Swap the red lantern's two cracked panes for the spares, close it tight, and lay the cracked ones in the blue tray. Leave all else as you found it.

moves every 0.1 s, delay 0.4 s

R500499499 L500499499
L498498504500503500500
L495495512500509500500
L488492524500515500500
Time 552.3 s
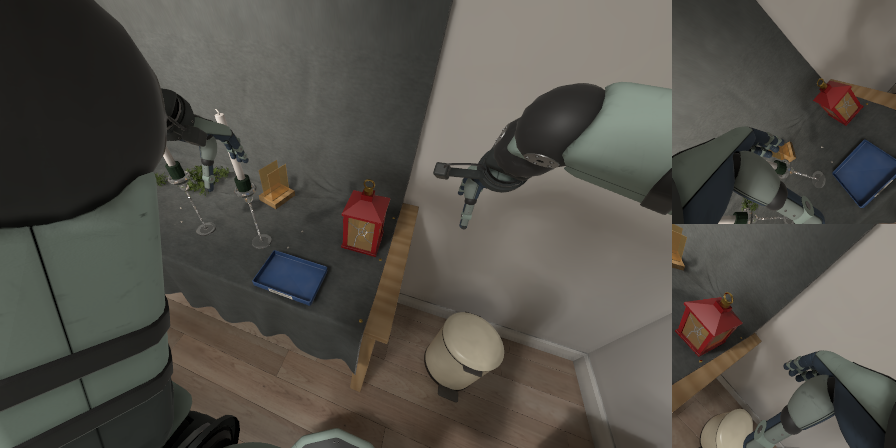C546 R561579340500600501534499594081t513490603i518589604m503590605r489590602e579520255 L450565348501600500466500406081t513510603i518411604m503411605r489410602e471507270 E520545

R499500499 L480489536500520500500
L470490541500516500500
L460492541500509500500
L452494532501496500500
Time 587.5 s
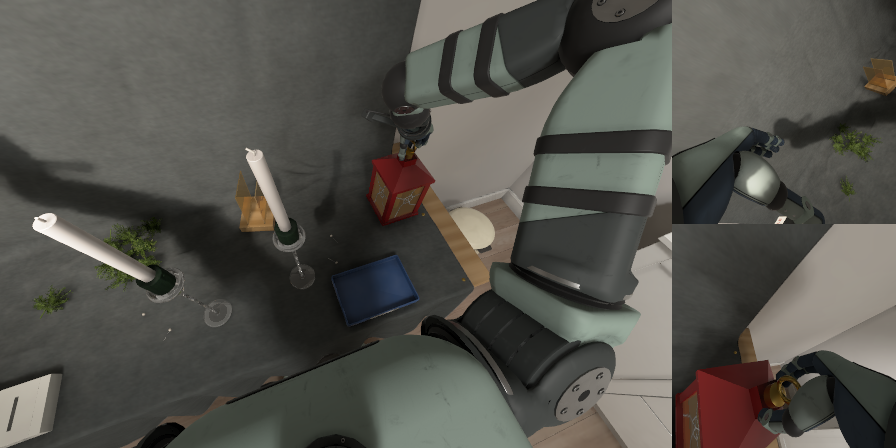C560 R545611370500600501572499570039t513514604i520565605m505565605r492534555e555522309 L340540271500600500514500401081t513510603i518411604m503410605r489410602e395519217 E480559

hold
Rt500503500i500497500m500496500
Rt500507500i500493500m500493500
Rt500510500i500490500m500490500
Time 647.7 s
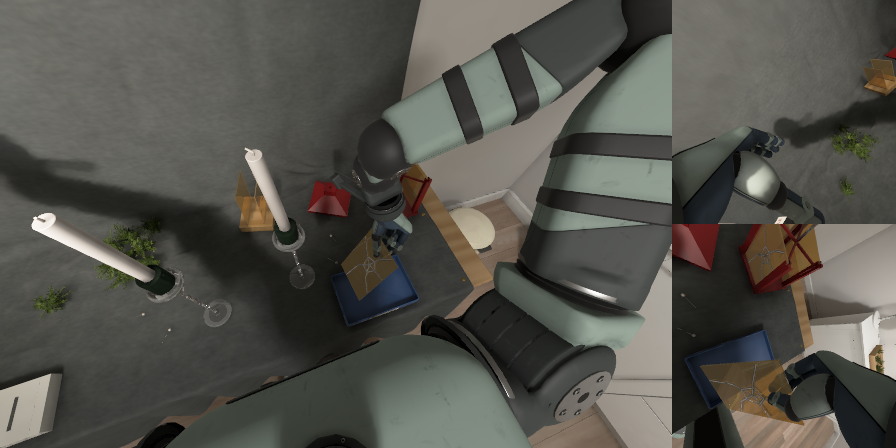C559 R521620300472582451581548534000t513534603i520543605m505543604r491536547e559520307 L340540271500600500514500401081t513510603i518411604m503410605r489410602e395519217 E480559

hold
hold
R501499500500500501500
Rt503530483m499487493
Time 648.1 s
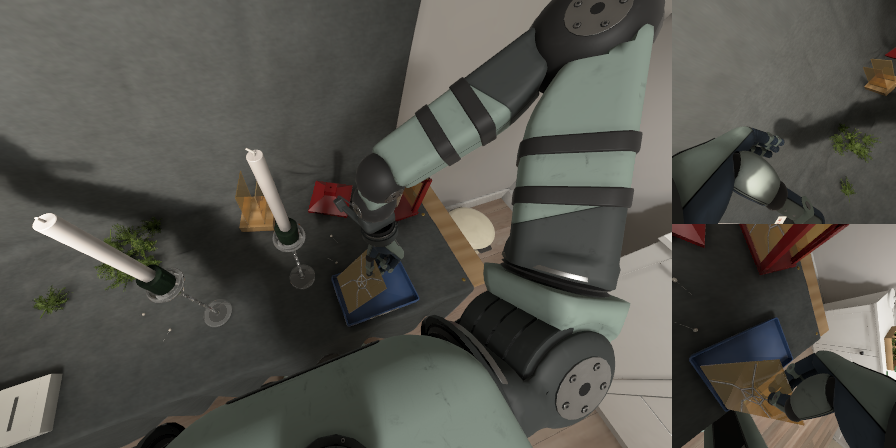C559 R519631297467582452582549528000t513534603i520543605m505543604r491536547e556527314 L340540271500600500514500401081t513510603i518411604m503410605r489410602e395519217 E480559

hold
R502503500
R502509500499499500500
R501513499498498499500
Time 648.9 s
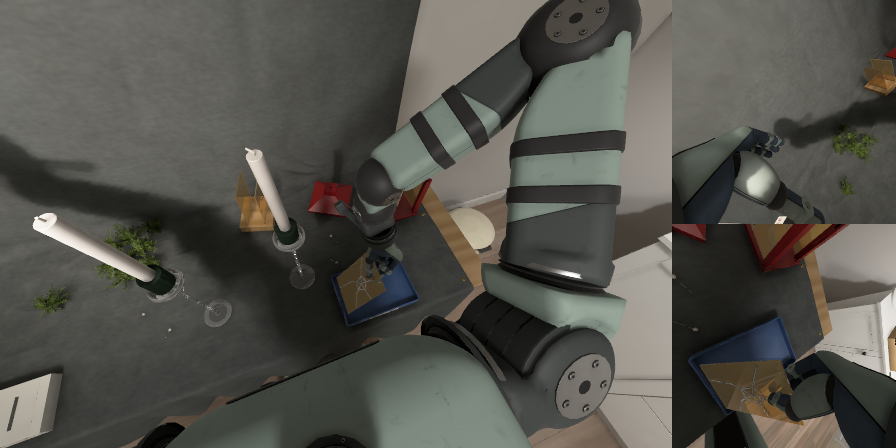C559 R519635297468581451582550528000t513534603i520543605m504543604r491536547e554530316 L340540271500600500514500401081t513510603i518411604m503410605r489410602e395519217 E480559

hold
hold
hold
R501500501t501516493i498492496m500493496
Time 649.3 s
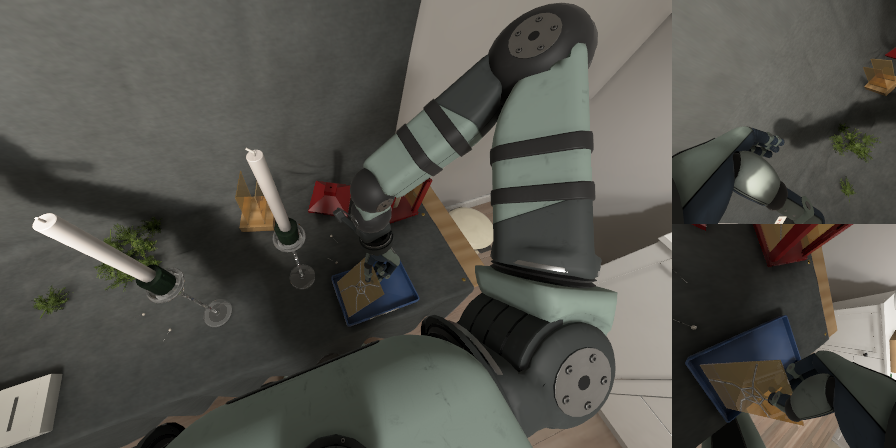C559 R520640297468581450582550528000t513534603i520543605m504543604r491536547e552534318 L340540271500600500514500401081t513510603i518411604m503410605r489410602e395519217 E480559

R501501501t501500500i500499500m500499500
R502501501t500499500i500501500m500501500
R504502500
R506503500501501501500t500500499i500501499m500501499
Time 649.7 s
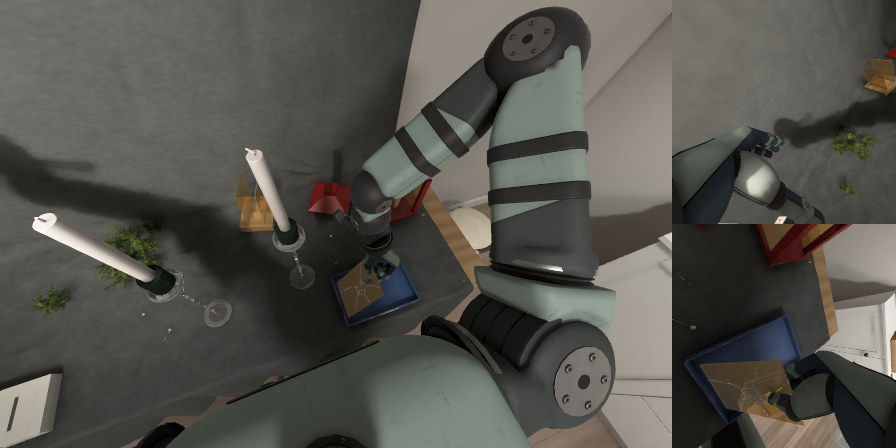C559 R519641297468581450582550528000t513534603i520544605m504544604r491536547e552534319 L340540271500600500514500401081t513510603i518411604m503410605r489410602e395519217 E480559

R508505501i500501500m500501500
R510507503501500500500t500496500i500505500m500505500
R513510503501500499500t500491500i499510500m500511500r500499504
R516513504502501496500t500488501i500512500m501516500
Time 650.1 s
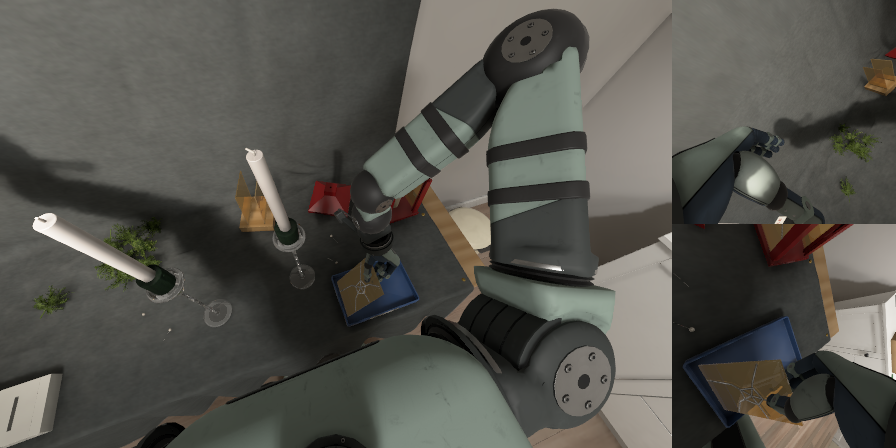C559 R521642298468581451582550528001t513531604i520545605m504545605r491536547e553535319 L340540271500600500514500401081t513510603i518411604m503410605r489410602e395519217 E480559

R518516505503501493500t500487501i500513500m501518499r501499505
R517518505504500491500t500488501i500512501m502519499r501499504
R515519504504499491500t500488500i500512500m501512499r501499504
R512519503503500491500t500488500i499514500m500507501
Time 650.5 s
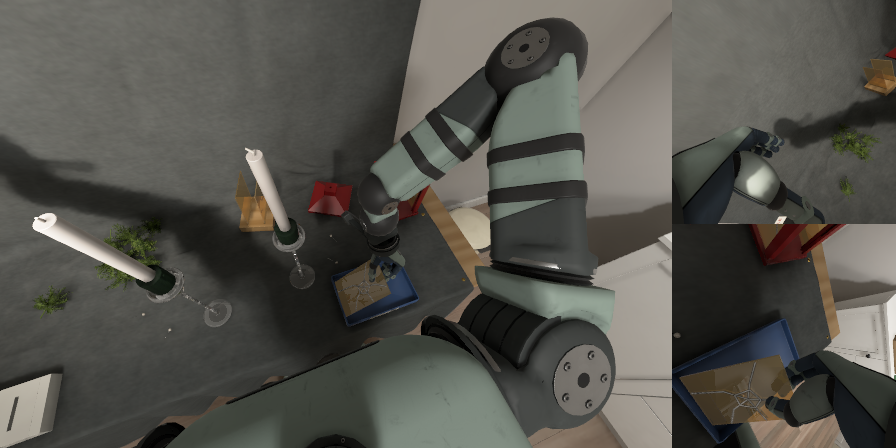C559 R525646299469582452583547528018t513524604i520554605m504556605r491535550e554538320 L340540271500600500514500401081t513510603i518411604m503410605r489410602e395519217 E480559

R510518502503500493500t500489500i499515499m500504501r500500502e484520506
R507516501502500496500
R506514501i500503500
R505512500i500498500
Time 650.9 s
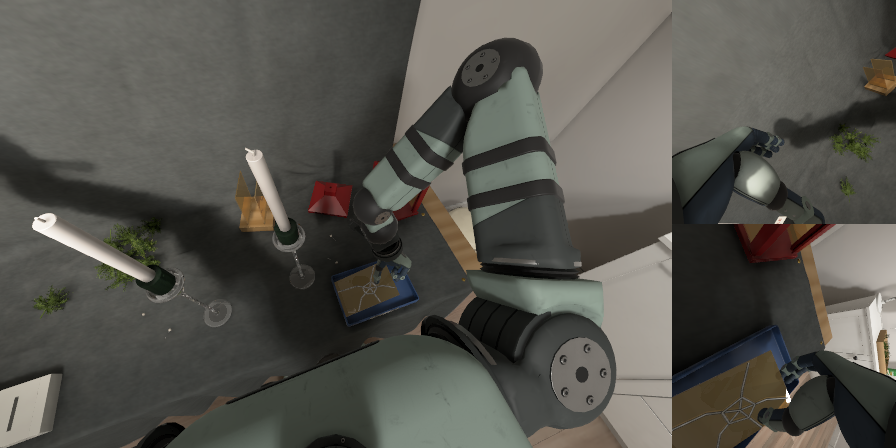C559 R532655302481588457589535530048t513510604i520570605m506573604r492534555e546544323 L340540271500600500514500401081t513510603i518411604m503410605r489410602e395519217 E480559

R503510500i500496500
R502506500
R502502500
R503499500
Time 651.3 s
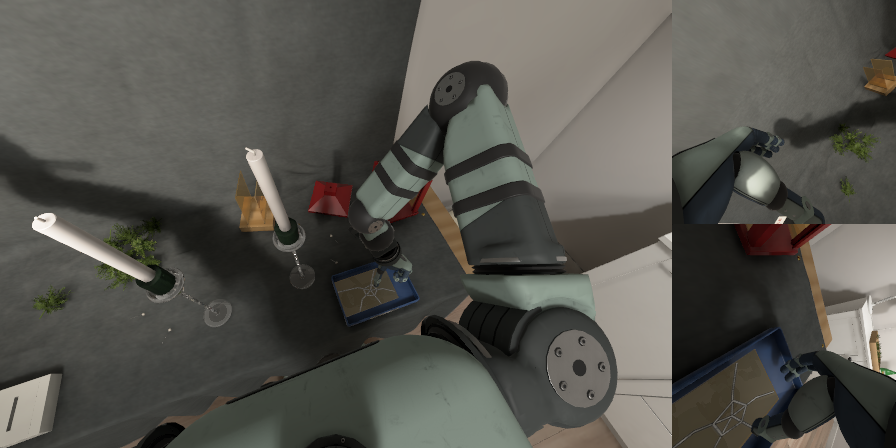C559 R534661302484589458590531531061t513503605i520578605m506576605r492534556e543550325 L340540271500600500514500401081t513510603i518411604m503410605r489410602e395519217 E480559

R504498500
R503498500
hold
hold
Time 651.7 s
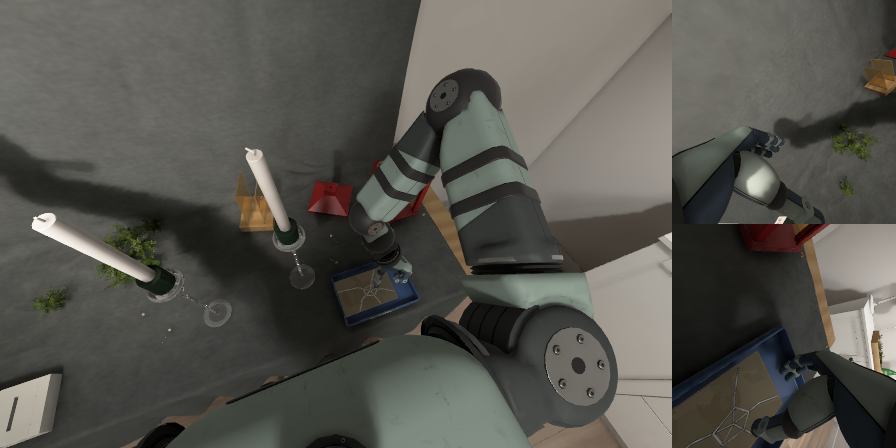C559 R535662303484589458590531531060t513503605i519576605m506576605r492534556e543552325 L340540271500600500514500401081t513510603i518411604m503410605r489410602e395519217 E480559

hold
R501490500t500503500i501495500m500496500
R500479501500499500500t500506500i501491500m500493500
R498467507501495500500t500510500i500489500m500490500
R494458516502489500500t500511500m500489500
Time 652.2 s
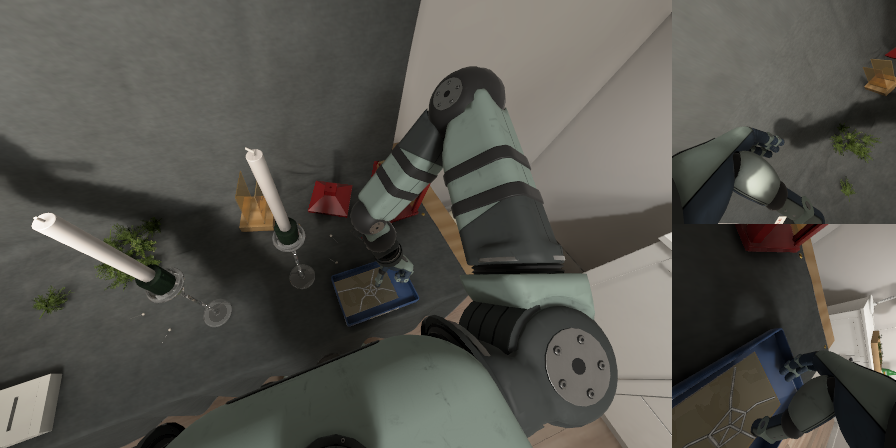C559 R535662303484589458590531531060t513503605i519576605m506576605r492534556e544551325 L340540271500600500514500401081t513510603i518411604m503410605r489410602e395519217 E480559

R490453526502483499500t500510500i500495500m500495500
R487453533503479499500t500503500i500495500m500495500
R485453536504477500500t500503500e497466477
R484455537504475500500t500502499i500499500
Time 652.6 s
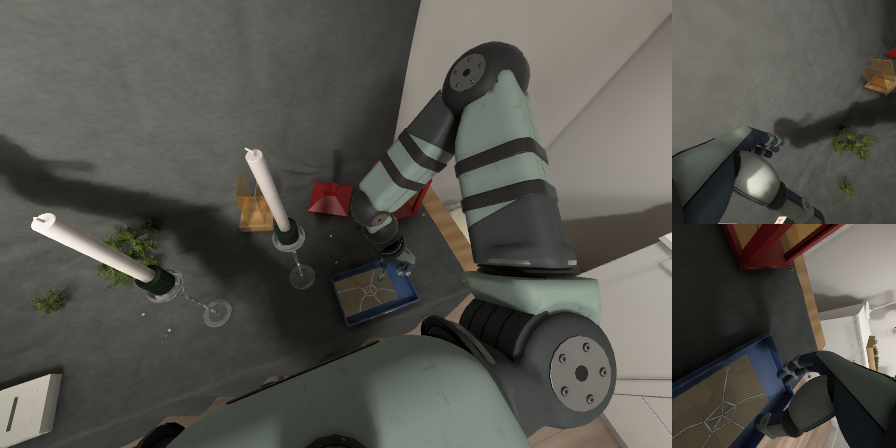C559 R534649307487590458587530539042t513511605i520565605m506566605r492534556e545538321 L340540271500600500514500401081t513510603i518411604m503410605r489410602e395519217 E480559

R480458537504472500500t501514497i499495499m499493498r500500498
R476462537505469501500t500502500i500500501m500499500r499500500
R472470534505467502500t500507499i500496500m500496499r500500499
R469478532505467503500t499495501i501502501m500503501r500500501
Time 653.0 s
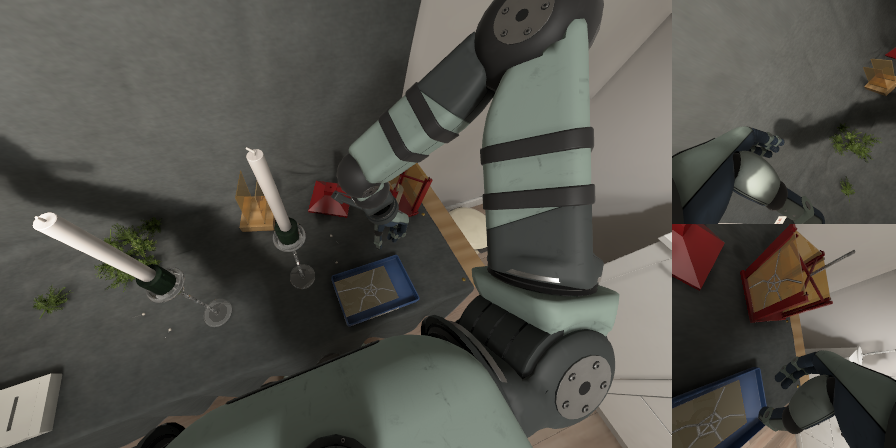C559 R528629322502592462569526567032t513516605i520561605m506561605r492534556e544523311 L340540271500600500514500401081t513510603i518411604m503410605r489410602e395519217 E480559

R467485529505466503500i500501500
R466491527504466504500
R464496525504466505500
R464499523503466506500
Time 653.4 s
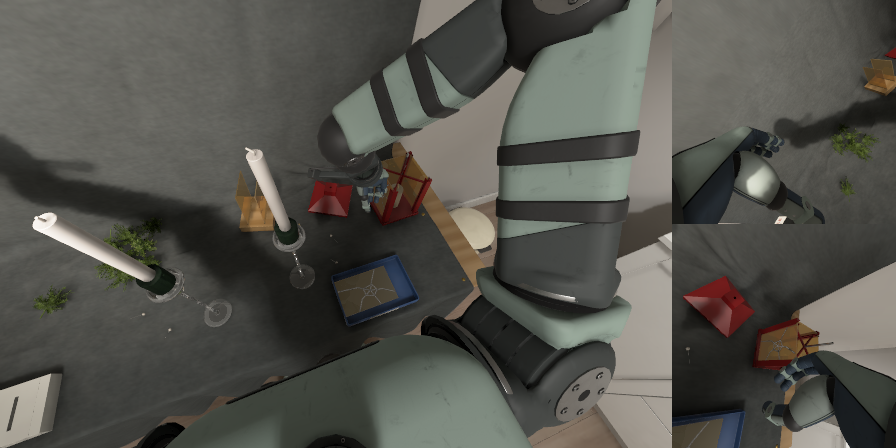C559 R516615338516595473530521593023t513523604i520558605m505558604r492534555e541516303 L340540271500600500514500401081t513510603i518411604m503410605r489410602e395519217 E480559

R464501521503466506500
R463502520502465506500
R461504518501465506500
R460506516500466507500
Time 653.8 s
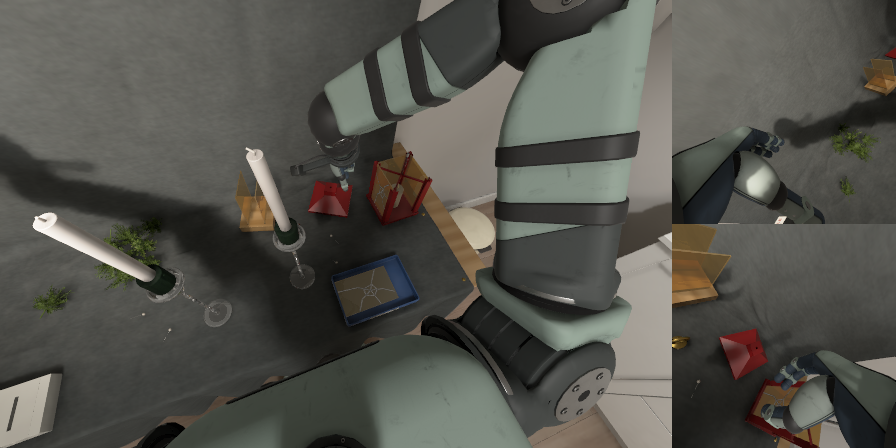C559 R500613349520597488479516596029t512519604i520560605m505561605r492534556e541516304 L340540271500600500514500401081t513510603i518411604m503410605r489410602e395519217 E480559

R458509512499466507500
R455511509499465507500
R453513506498465507500
R452515503497465506500
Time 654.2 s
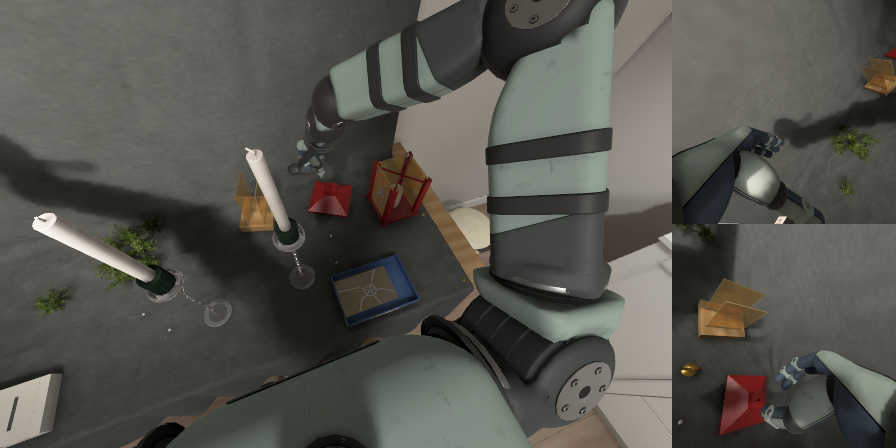C559 R482614358515599500433511574029t512519604i520560605m505561605r492534556e542523310 L340540271500600500514500401081t513510603i518411604m503410605r489410602e395519217 E480559

R453517500497468505500
R457516498497472505500
R468512497498478504500
R479508497498485503500
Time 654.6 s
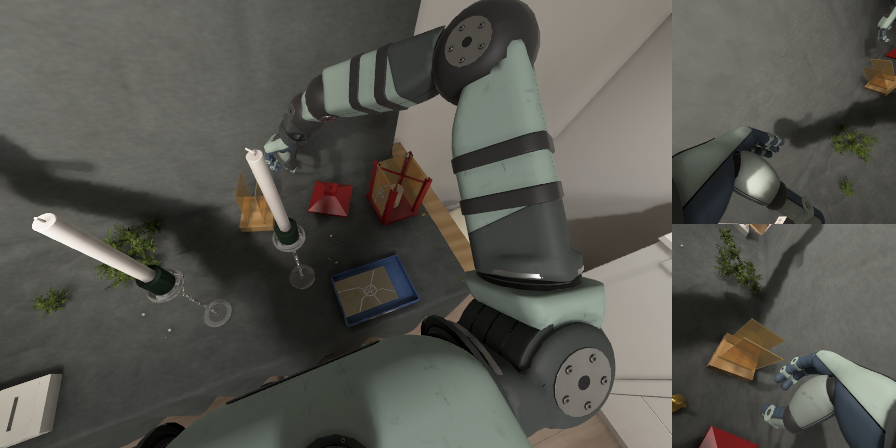C560 R462619361506600502405505530029t512519604i520560605m505561605r492534556e534536317 L340540271500600500514500401081t513510603i518411604m503410605r489410602e395519217 E480559

R491503497499493501500
hold
R502499499
hold
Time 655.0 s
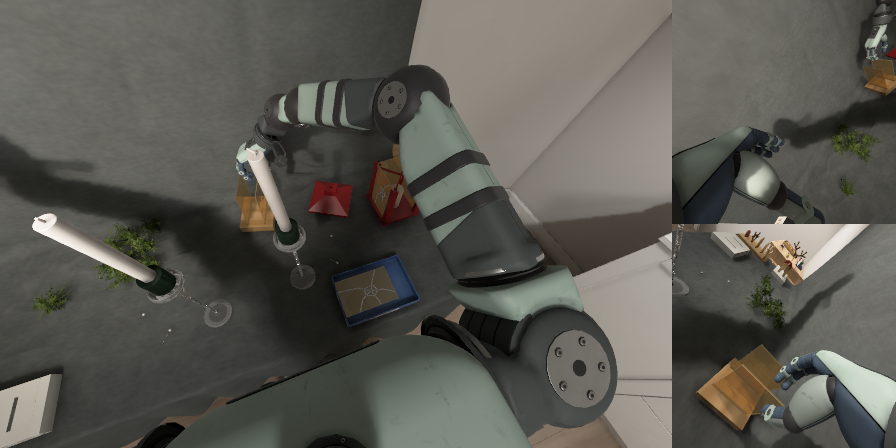C560 R447625361500600500400500497029t512519604i520560605m505561605r492534556e523550320 L340540270500600500514500401081t513510603i518411604m503410605r489410602e396519217 E480559

R501501500500500501500t500501500i500498500m500499500
R501506499500499502500t500505500i500495500m500495500
R502513498500499504500
R502516497i500495500m500495500
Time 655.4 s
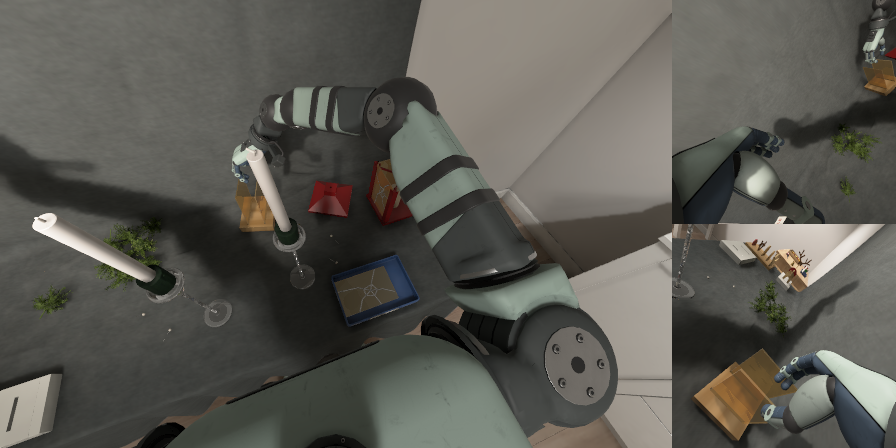C559 R446625360500600500400500495029t512519604i520560605m505561605r492534556e521552320 L340540271500600500514500401081t513510603i518411604m503410605r489410602e395519217 E480559

R502516498500500502500t500503500i500495500m500495500
R501514498t500503500i500495500m500495500
R502512498500499501500t500503500i500495500m500495500
R501507499t500503500i500495500m500495500
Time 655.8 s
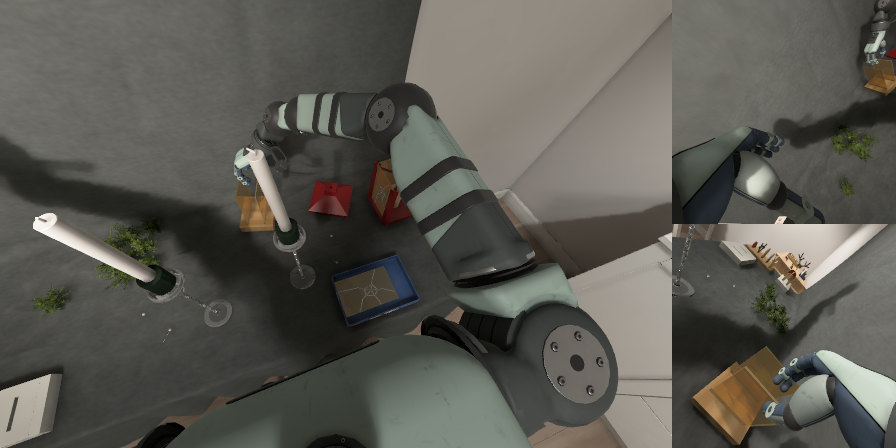C560 R446630360497600500400497494020t512523604i520555605m505556605r492534556e523555321 L340540271500600500514500401081t513510603i518411604m503410605r489410602e395519217 E480559

Rt500504500i500495500m500495500
Rt500504500i500494500m500495500
Rt500504500i500494500m500495500
Rt500504500m500495500
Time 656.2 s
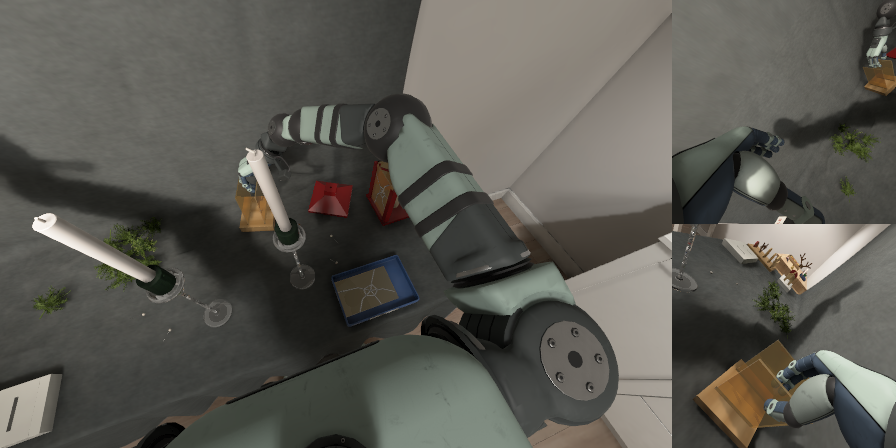C560 R446636360495600500400495494011t513526604i520550606m505550605r492534556e522559322 L340540270500600500514500401081t513510603i518411604m503410605r489410602e395519217 E480559

Rt500504500i500497499m500496500
Rt500501500i500497499m500499500
R502499499t501513495i498492497m500495496r500500499
Rt503525488i496486494m499489493r500500497
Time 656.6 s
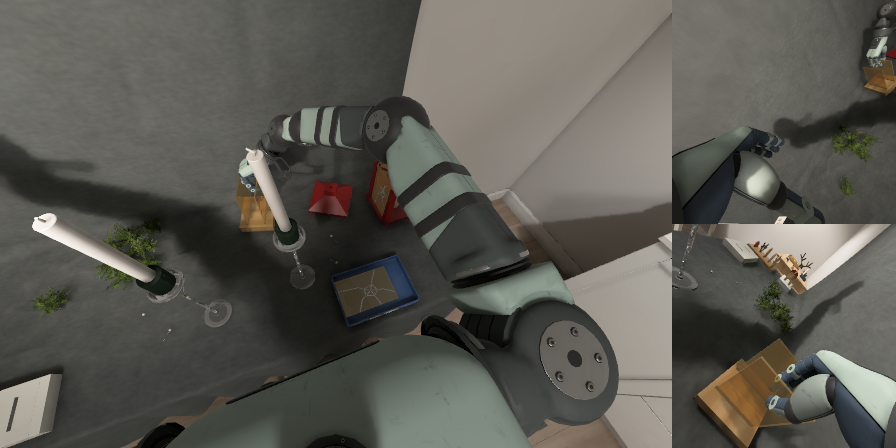C560 R445636360495600500400495494002t513530604i520544606m505544605r492534556e522559322 L340540270500600500514500401081t513510603i518411604m503410605r489410602e395519217 E480559

Rt505532481i494482491m499485490
Rt504531482m498486491
Ri495481491m498485491r500500498
Rr500500498
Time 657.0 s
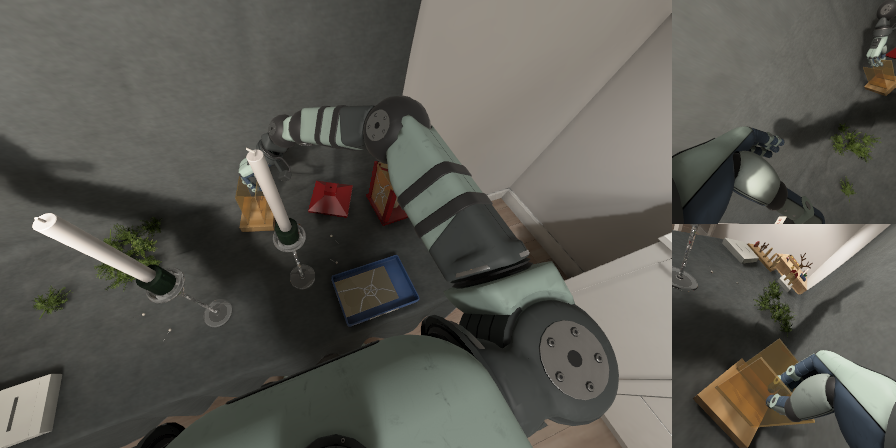C560 R446636360495600500400495494000t513532604i520542606m506543605r492534555e522559322 L340540271500600500514500401081t513510603i518411604m503410605r489410602e395519217 E480559

Rr500500498
hold
Rt505532482i494483491r500500498
hold
hold
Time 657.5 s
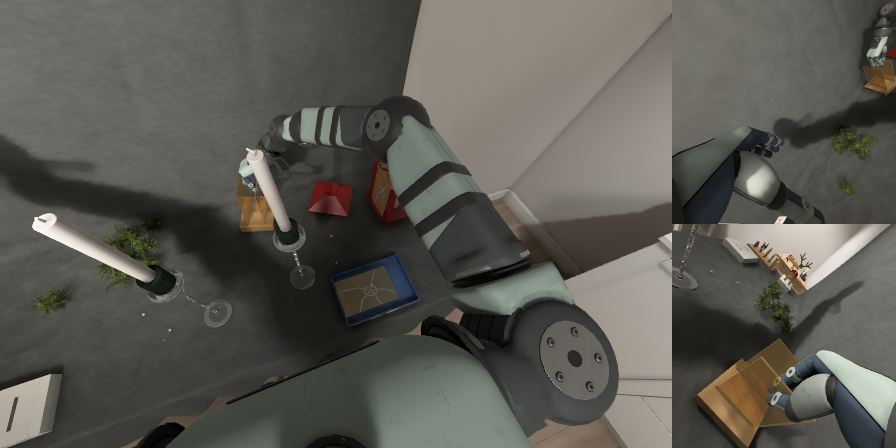C560 R446636360495600500400495494000t513532604i520541605m505542604r492534551e522559322 L340540270500600500514500401081t513510603i518411604m503410605r489410602e395519217 E480559

R502498499r500501498
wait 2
R502499499
Rr500501499
R502494499
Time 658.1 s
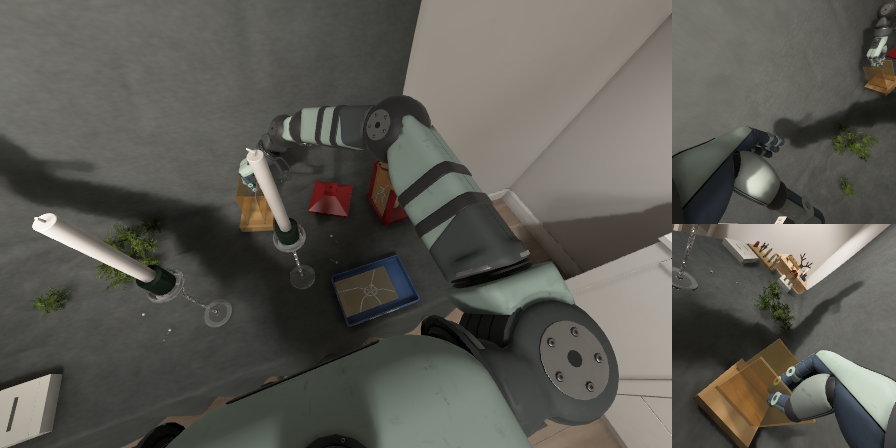C560 R446635360495600500400495494000t513532604i520542605m506542604r492535548e523558322 L340540270500600500514500401081t513510603i518411604m503410605r489410602e395519217 E480559

R502484499
R502476499500501500500
R502473498
R507470498500505500500
R514467499500511500500e519472497
R525462499500520500500
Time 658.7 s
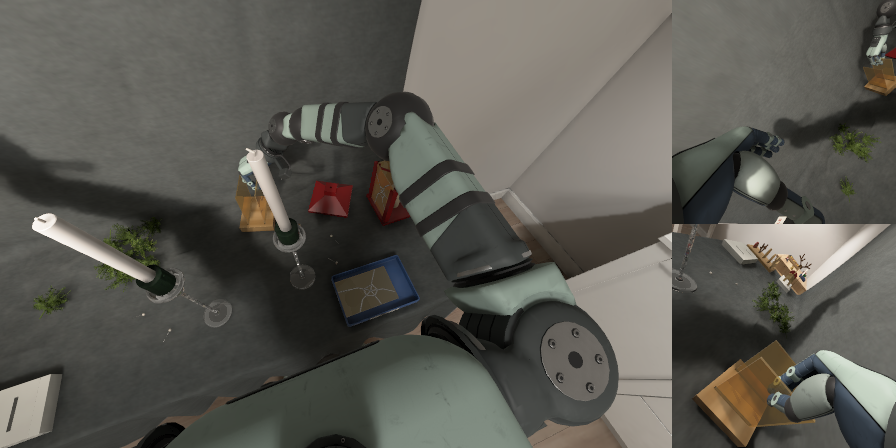C560 R446631360495600500400495494000t513532604i520541605m506542605r492536547e524554321 L340540270500600500514500401081t513510603i518411604m503410605r489410602e395519217 E480559

R535457499500529500500
R541453498500535500500
R543453498500537499500
R544454498500537499500
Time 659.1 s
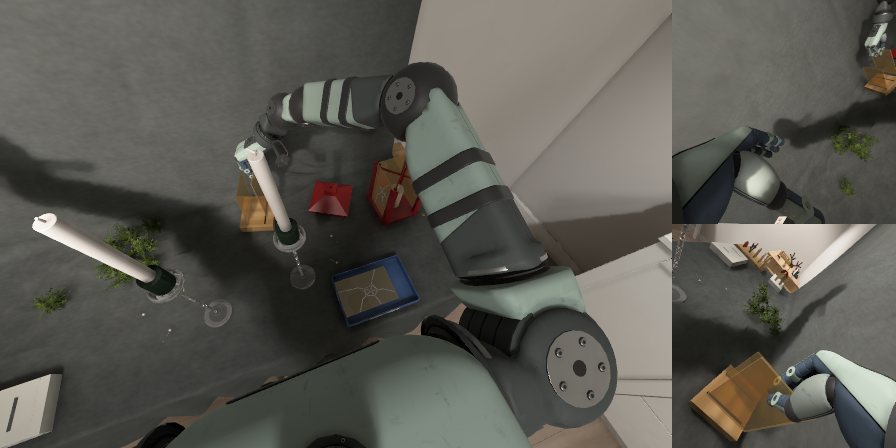C560 R450618360495600500400495506000t513532604i520541605m506542605r492536547e532541319 L340540270500600500514500401081t513510603i518411604m503410605r489410602e396519217 E480559

R545454498500537499500
R548457497500537499500
R552460495500536499500e519474470
R556467491500533499500
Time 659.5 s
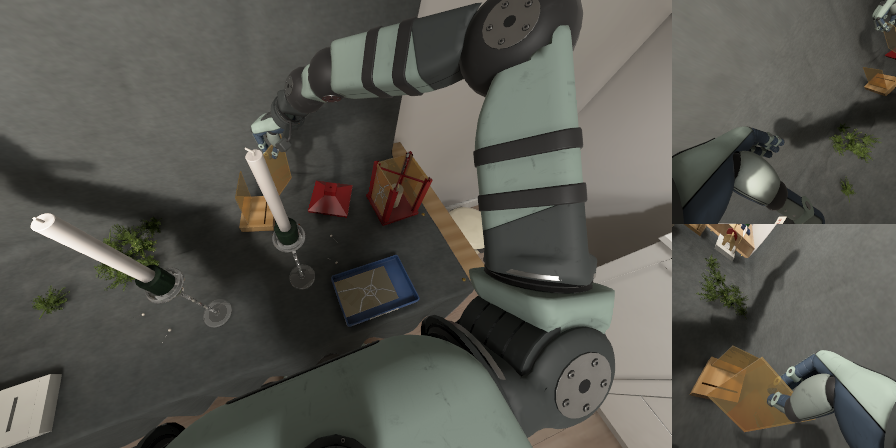C559 R466599360496600502416495555000t513532604i520541605m506542605r492536547e547521309 L340540270500600500514500401081t513510603i518411604m503410605r489410602e395519217 E480559

R560475488499529500500
R563486485499524499500
R563496483499518499500e538499482
R563504484499511499500e553516495
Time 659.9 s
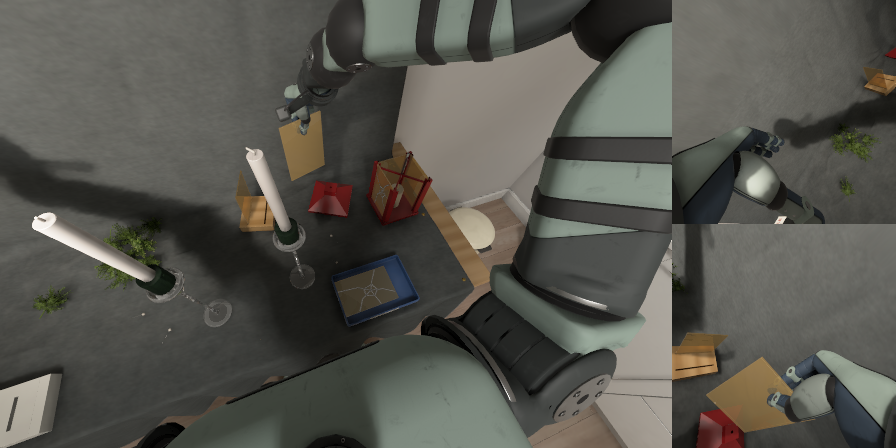C559 R488581358498600504456495590000t513532604i520541605m506542605r492536547e557510296 L340540271500600500514500401081t513510603i518411604m503410605r489410602e395519217 E480559

R564510489499505499500e564534506
R564515499499498499500e569550510
R561519511499489500500e567565509
R553523517499484500500e555566503
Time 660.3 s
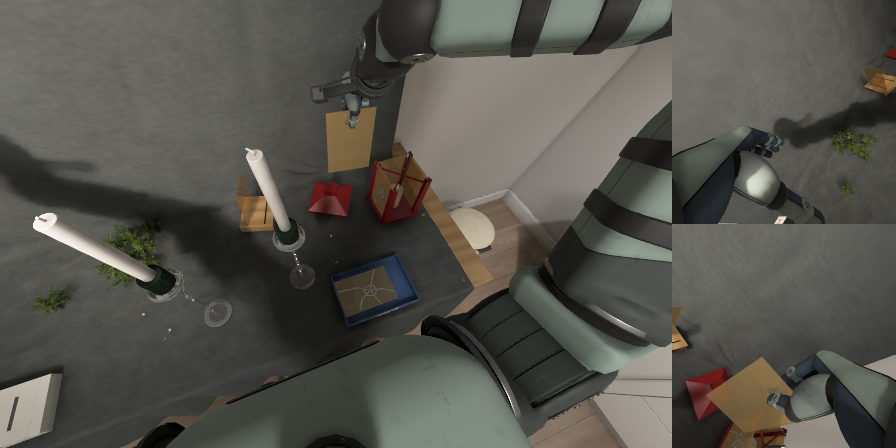C559 R514577352499600505486495599000t513532604i520541605m506542605r492536547e575510288 L340540271500600500514500401081t513510603i518411604m503410605r489410602e395519217 E480559

R542525517500484500500e538559500
R528522513500488499500e523545501
R515518507500493499500e512530502
R506512502e505516502
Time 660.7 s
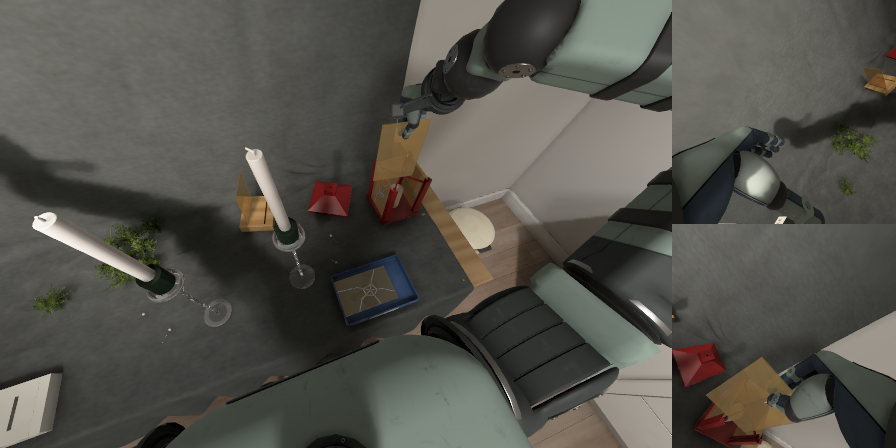C559 R539583353498600504479496598000t513532604i520541605m506542605r492536547e603535290 L340540271500600500514500401081t513510603i518411604m503410605r489410602e394520217 E480559

R502505500500499500500
hold
hold
hold
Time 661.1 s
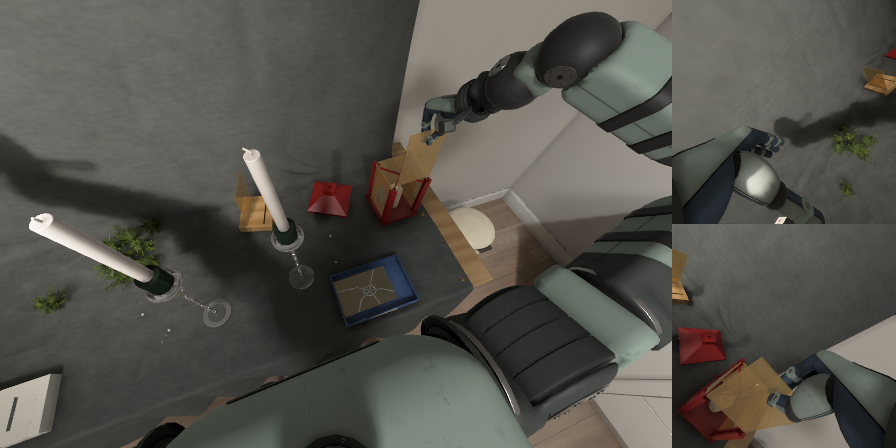C560 R550592358498600504464496593000t513532604i520541605m506542605r492536547e609550291 L340540271500600500514500401081t513510603i518411604m503410605r489410602e394519217 E480559

hold
R499499499i495484492
hold
hold
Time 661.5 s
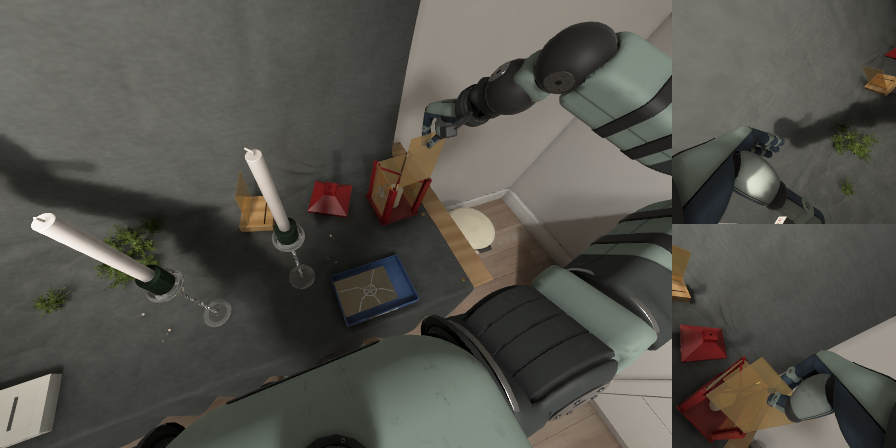C559 R550593359499600504464496593000t513532604i520541605m506542605r492536547e610550291 L340540271500600500514500401081t513510603i518411604m503410605r489410602e394519217 E480559

hold
R502502499502501502500
R503505499504501503500
R502504499503501502500
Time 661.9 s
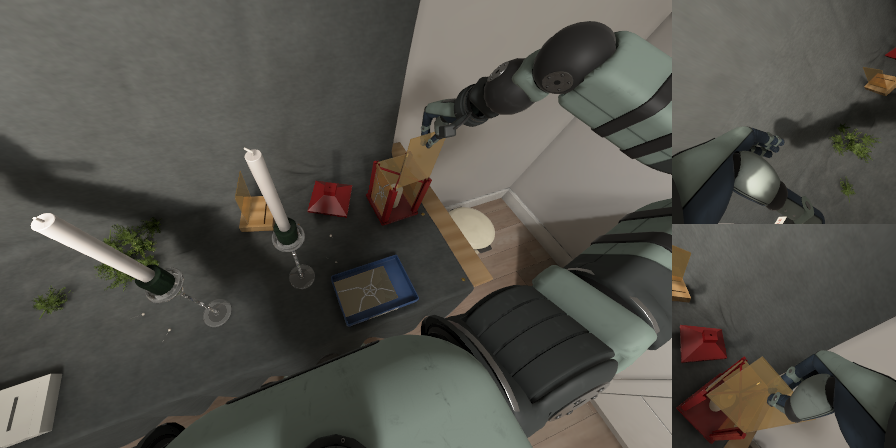C559 R550593359499600504464496593000t513533604i520542605m506542605r492536547e609550291 L340540271500600500514500401081t513510603i518411604m503410605r489410602e394519217 E480559

hold
hold
hold
R501500499
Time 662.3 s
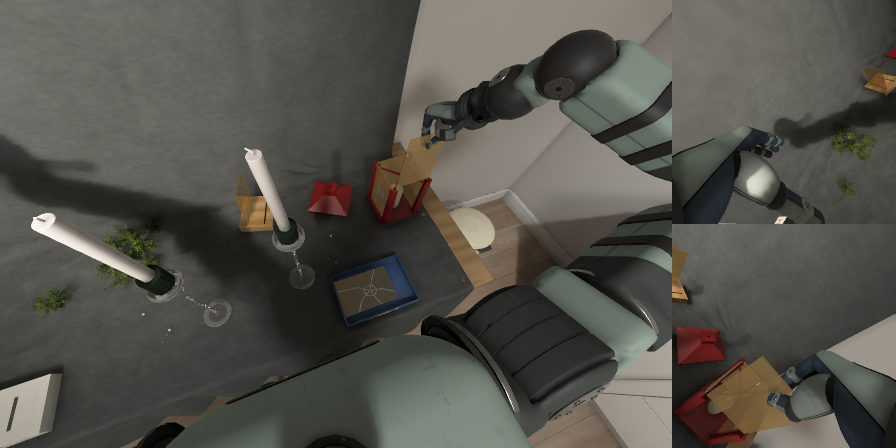C559 R550595359496600507465492593000t513533604i520542605m506542605r492536547e611554290 L340540271500600500514500401081t513510603i518411604m503410605r489410602e394519217 E480559

R501502498
R501504498501500500500
R501505499
R501505499
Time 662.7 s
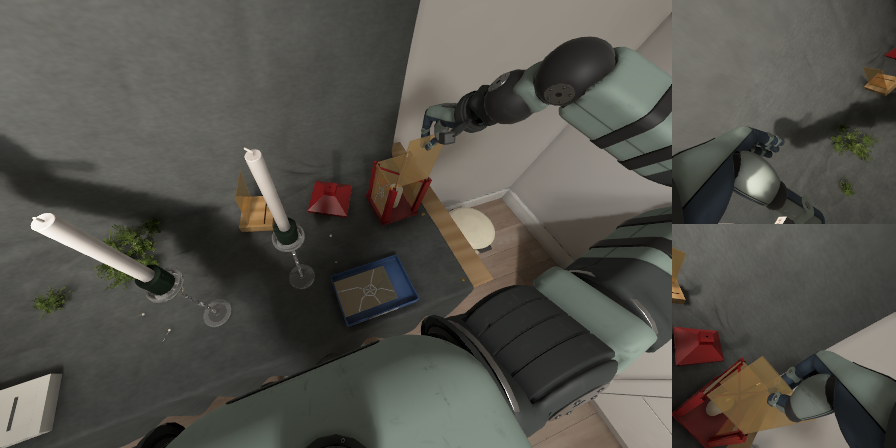C559 R550595359496600507465492593000t513533604i520542605m506542605r492536547e611554290 L340540271500600500514500401081t513510603i518411604m503410605r489410602e394519217 E480559

R501505499
R500505499
R500505499
R501505499
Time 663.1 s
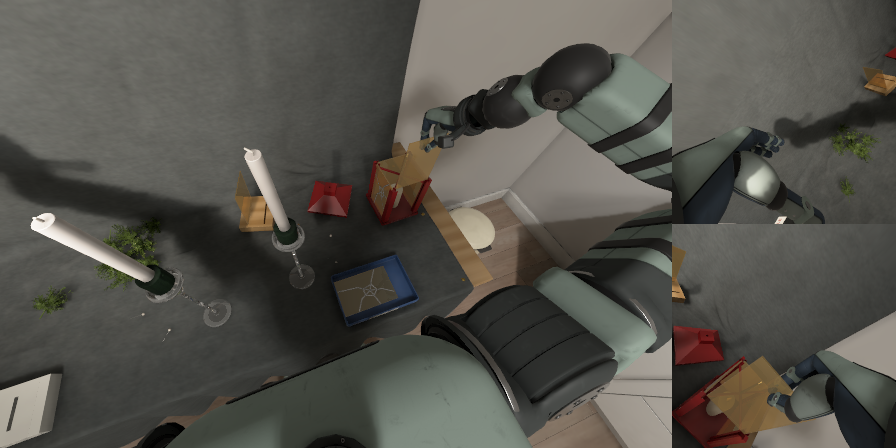C559 R550597359496600508465491593000t513533604i520542606m506542605r492536547e612555290 L340540271500600500514500401081t513510603i518411604m503410605r489410602e394519217 E480559

R501504498
hold
hold
hold
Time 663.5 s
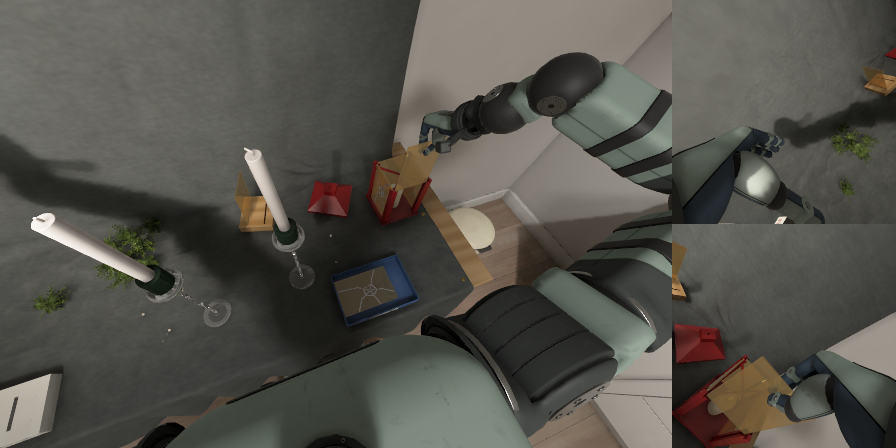C559 R550599359496600508465491593000t513533604i520542605m506542605r492536547e612556290 L340540271500600500514500401081t513510603i518411604m503410605r489410602e394519217 E480559

R501508499
R501517499
R501526499
R500530499
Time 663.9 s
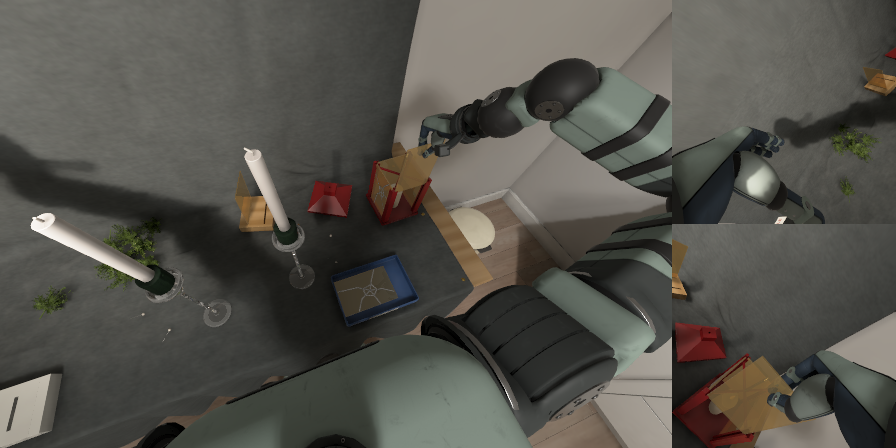C559 R550600359496600508465491593000t513533604i520542606m506542605r492536547e612557289 L340540271500600500514500401081t513510603i518411604m503410605r489410602e394519217 E480559

R500532498
R500532498
R501532498
R501531499
